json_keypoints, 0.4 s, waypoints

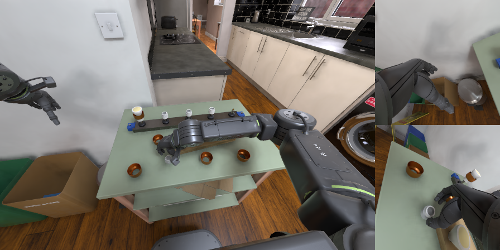R 422 26 45, 0 0 -100, 63 77 0, 45, tips 13 10 104, 19 68 105, 5 68 105, -8 34 56, -18 32 50. L 527 381 221, 0 0 -100, -88 -48 0, 81, tips 13 10 103, 18 -89 104, 3 -90 105, -11 -90 102, -24 -88 86. Base. Head -9 44. Camera 134 -11 495, 70 -11 -70, -15 -99 0
{"right": {"points": [422.5, 26.0, 165.2, 402.0, 0.7, 45.3, 442.8, 50.7, 45.2], "thumb": [12.9, 10.5, 104.5], "index": [19.4, 67.6, 105.2], "middle": [5.4, 67.6, 105.3], "ring": [-8.4, 34.2, 55.7], "little": [-18.2, 32.3, 50.3]}, "left": {"points": [526.9, 381.0, 341.5, 483.0, 356.7, 221.4, 571.4, 404.8, 221.5], "thumb": [12.6, 10.3, 103.3], "index": [17.7, -89.0, 104.2], "middle": [3.3, -89.5, 105.2], "ring": [-10.5, -90.1, 102.1], "little": [-23.7, -87.9, 85.7]}, "base": [0.0, 0.0, 0.000], "head": [-0.152, 0.776]}

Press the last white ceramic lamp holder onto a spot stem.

{"right": {"points": [422.1, 25.8, 143.2, 406.2, 5.6, 23.2, 438.6, 45.8, 23.3], "thumb": [12.9, 17.5, 104.0], "index": [19.4, 64.6, 105.2], "middle": [5.4, 64.6, 104.8], "ring": [-8.4, 34.2, 54.7], "little": [-18.0, 32.3, 50.4]}, "left": {"points": [527.0, 380.8, 341.5, 483.0, 356.6, 221.4, 571.4, 404.7, 221.6]}, "base": [-0.1, 0.0, -0.001], "head": [-0.154, 0.776]}
